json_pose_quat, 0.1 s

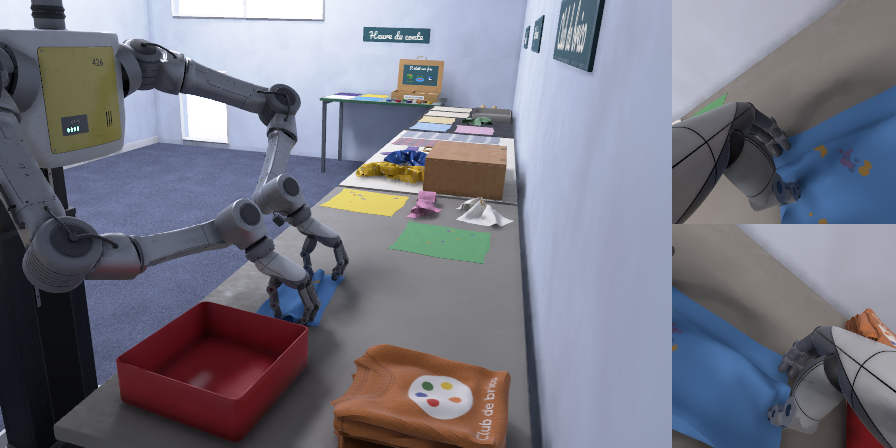R 630 -13 17, 0 0 -100, 100 6 0, 47, tips 14 20 134, 24 83 135, 7 83 135, -11 79 131. L 619 212 16, 0 0 -100, -96 -27 0, 45, tips 13 -18 134, 25 -79 135, 6 -79 135, -11 -80 131. Base. Camera 1042 -972 586, -30 90 -33, 95 32 3
{"right": {"position": [0.630, -0.013, 0.017], "rotation": [0.000, 0.686, 0.727, 0.000], "gripper": 0.047, "thumb": [0.014, 0.020, 0.134], "index": [0.024, 0.083, 0.135], "middle": [0.007, 0.083, 0.135], "ring": [-0.011, 0.079, 0.131]}, "left": {"position": [0.619, 0.212, 0.016], "rotation": [0.000, 0.796, -0.606, -0.002], "gripper": 0.045, "thumb": [0.013, -0.018, 0.134], "index": [0.025, -0.079, 0.135], "middle": [0.006, -0.079, 0.135], "ring": [-0.011, -0.080, 0.131]}, "base": [0.000, 0.000, 0.000]}

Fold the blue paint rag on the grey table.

{"right": {"position": [0.633, -0.013, 0.016], "rotation": [0.001, 0.686, 0.727, 0.001], "gripper": 0.049, "thumb": [0.013, 0.019, 0.134], "index": [0.025, 0.084, 0.135], "middle": [0.007, 0.082, 0.135], "ring": [-0.011, 0.080, 0.131]}, "left": {"position": [0.622, 0.213, 0.016], "gripper": 0.052, "thumb": [0.012, -0.014, 0.133], "index": [0.025, -0.083, 0.135], "middle": [0.006, -0.081, 0.136], "ring": [-0.011, -0.081, 0.131]}}
